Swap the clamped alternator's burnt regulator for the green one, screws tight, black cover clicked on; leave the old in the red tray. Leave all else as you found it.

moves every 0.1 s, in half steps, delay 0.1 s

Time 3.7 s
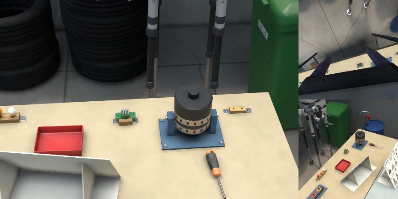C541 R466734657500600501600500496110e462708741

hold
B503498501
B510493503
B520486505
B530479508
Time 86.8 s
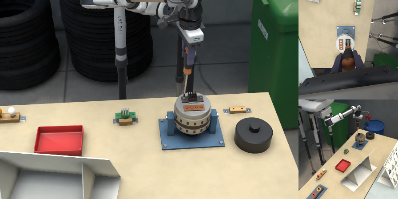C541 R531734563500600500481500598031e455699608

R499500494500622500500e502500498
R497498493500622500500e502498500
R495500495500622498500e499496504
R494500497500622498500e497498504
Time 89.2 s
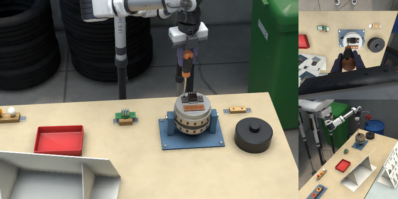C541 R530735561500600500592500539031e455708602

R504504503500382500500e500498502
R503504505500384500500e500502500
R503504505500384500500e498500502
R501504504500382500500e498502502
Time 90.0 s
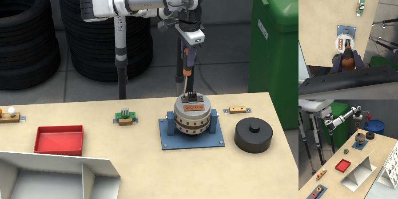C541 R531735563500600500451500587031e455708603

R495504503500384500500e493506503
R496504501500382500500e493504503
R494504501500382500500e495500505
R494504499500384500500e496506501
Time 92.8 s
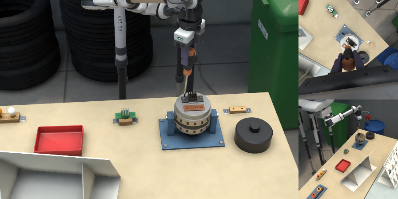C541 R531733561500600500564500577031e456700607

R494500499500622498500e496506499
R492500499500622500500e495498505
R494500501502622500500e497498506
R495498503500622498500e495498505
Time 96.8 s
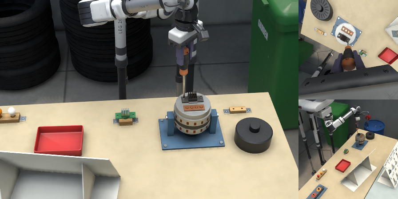C541 R528735564500600500433500426031e453712602

R500486500
R500476500
R502474498500502500500
R509478481496506499500
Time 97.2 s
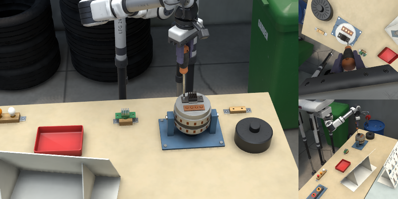C541 R528733563500600500433500426031e454711602

R519488458494510497500e520486491
R532506426489518494500e529494480
R544520402483524491500e537504469
R552532389480526489500e542512464
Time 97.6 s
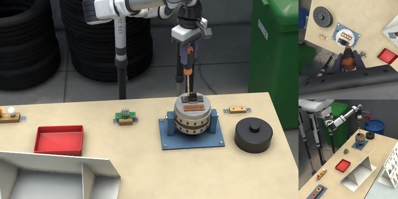C541 R532730555502600496427499432031e458709599

R552542387480528489500e542516466
R547554392480530489500e538524467
R544566398478530488500e529534470
R542580403478528488500e525540472
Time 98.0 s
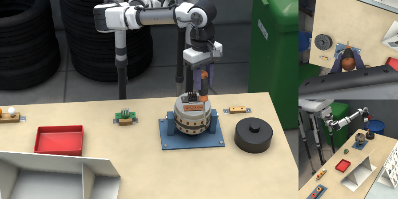C541 R542739532507598482415496448031e467712592

R539590409480528489500e524544473
R538594413480530489500
R535594416480530489500
R532586426481526489500
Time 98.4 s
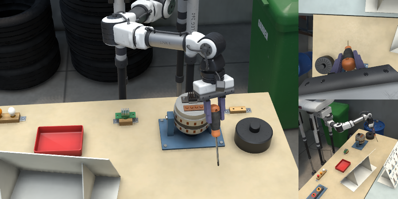C541 R551757513509594466406497467031e473721586

R526574439483520491500
R516562462489514494500e514528490
R508554487
R499548516506502501500
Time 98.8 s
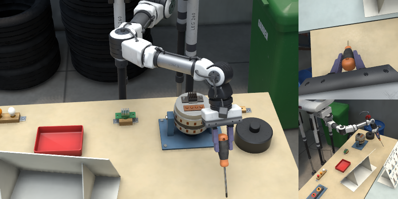C541 R556773501508589455402500482031e479730582

R494548540516500502500
R491550555524500504500
R490560563530500505500
R491566559530500505500e494522501
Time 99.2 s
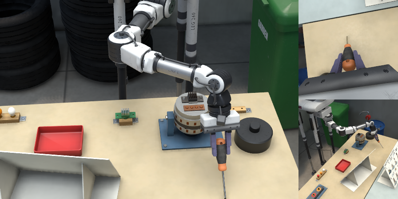C541 R555783507507592462401500483031e477734582

R492570553532500505500e505524497
R493574545532500505500e509534495
R494574540530500505500e511536492
R495566530526500504500e515532494
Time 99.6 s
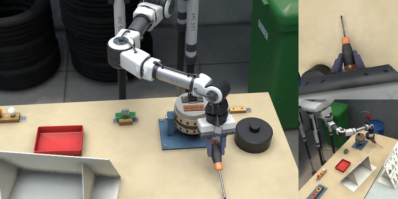C541 R553797518503598481401500483031e476740582

R496556524522500503500e515528494
R498544516518500503500
R498534510514500502500
R499518504510500502500
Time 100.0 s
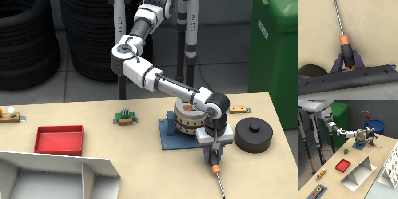C541 R552809524501600496401500483032e479746581

hold
hold
hold
R500502500500500500516
hold
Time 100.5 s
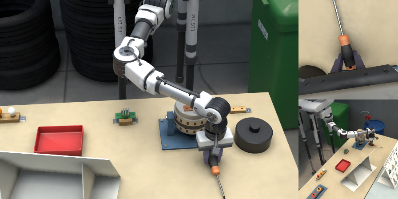C541 R552811524500600500401500483031e480747580

hold
hold
hold
R500500500
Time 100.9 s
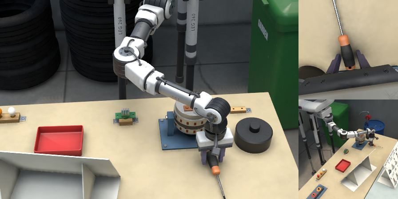C541 R552811524500600500401500483047e480747580

hold
hold
R500480500
R500460500500500500472
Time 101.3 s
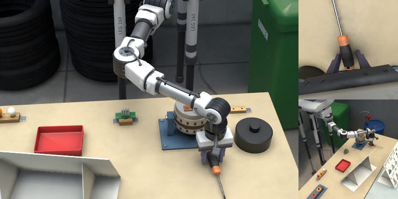C541 R552811524500600500401500483047e480747580

R500444500
R500438500
R500430502500502500500e498462502
R499426506500510500500e500454502
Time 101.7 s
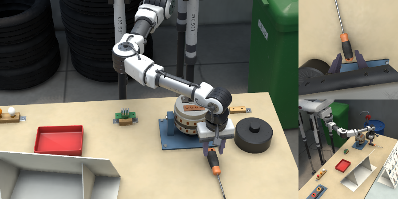C541 R552799524500600500401500483033e480743580

R496422515500526502500
R494422525500542500500
R492412539500568500500
R487410555502592500500e471444520
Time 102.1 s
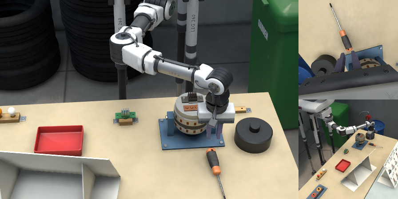C541 R551782528500600499400500506019e478734582

R485420569502604500500e461442526
R483438580502606500500e455450531
R481462592502604500500e448462536
R478478600502602498500e447462540
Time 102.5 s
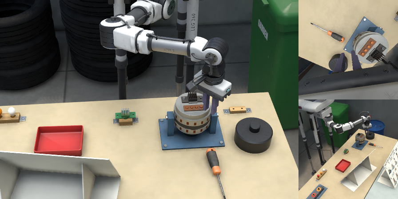C541 R548767543500600499431501572019e471723587

R481492596502592498500e451466541
R483500582502576500500e462472535
R490508553502550500500e476484523
R496514528502528498500
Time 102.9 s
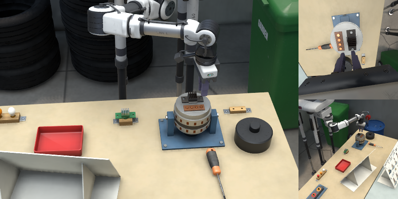C541 R544765561500600499485501599019e461716595

R498512512
R499506504502502500500
hold
hold
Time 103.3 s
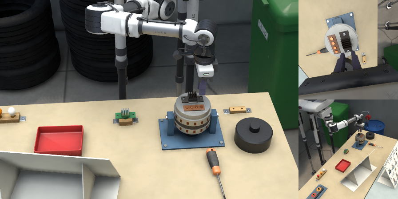C541 R544767563500600500493500600019e459716596

hold
R500520500
R500538500
R500544500
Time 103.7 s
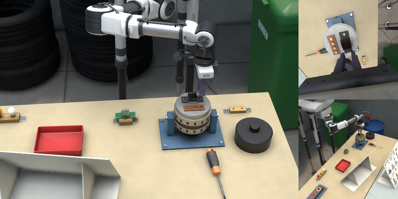C541 R544770564500600500492500600019e459716596

R500534500e496514497
R500518500e498504500
R500506500e498498502
hold
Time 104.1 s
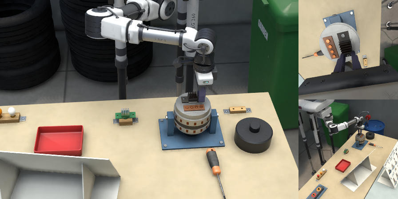C541 R544775563500600500492500600019e458719595

R500504500500500500481
hold
hold
hold
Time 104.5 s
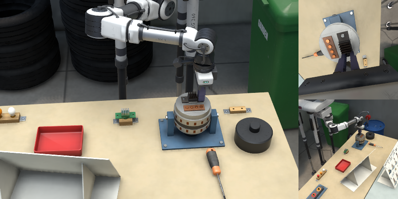C541 R544775564500600500492500600008e458719595

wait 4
R500498500
R500490500
R500480500
R500472500
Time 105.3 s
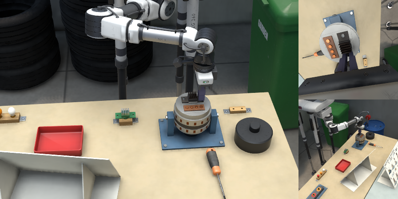C541 R544774564500600500492500600008e458719596

R500468500
R502466502
R513480508
R528500515e520490491
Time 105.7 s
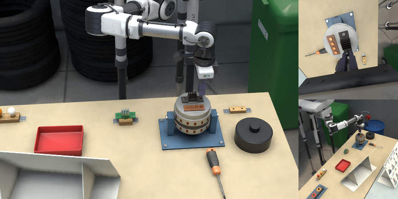C541 R544768564500600500492500600008e459716596

R552528528e534496479
R571550538e546508467
R582562545e555518460
R584566546e565520460
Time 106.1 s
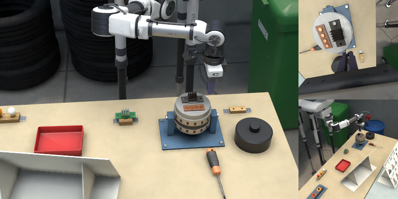C541 R554772569499600500492500600008e465716592

R586566546e571520461
R586564548e577524462
R584562546500500498500e578524466
R576558542e579526472
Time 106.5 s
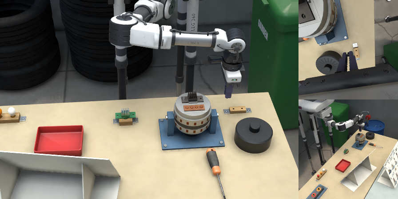C541 R571786579499600500492500600008e481720583

R561548534e564522480
R545540525e551522486
R526532514e526514492
R511528506
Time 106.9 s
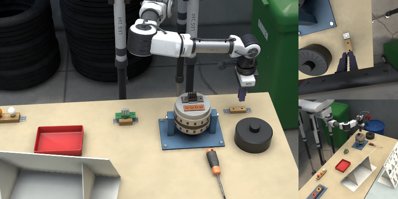C541 R584797586500600500492500600008e494725579

R502516500
R500506500
hold
hold
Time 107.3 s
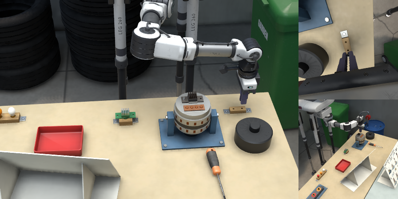C541 R586801587500600500492500600008e496727578

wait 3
R500510500
R500520498502500500500
R500522498
R502514498
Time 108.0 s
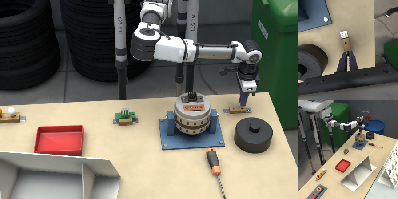C541 R586804587500600500492500600008e496728578

R500510500
R500510500
R500512500
R500512500
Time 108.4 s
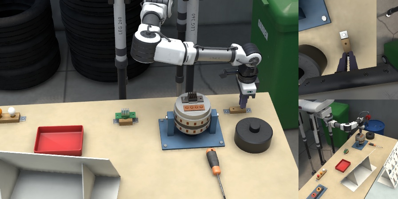C541 R586806587500600500492500600008e497730578

hold
hold
R500500500
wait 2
R500502500
R500506500500500500512
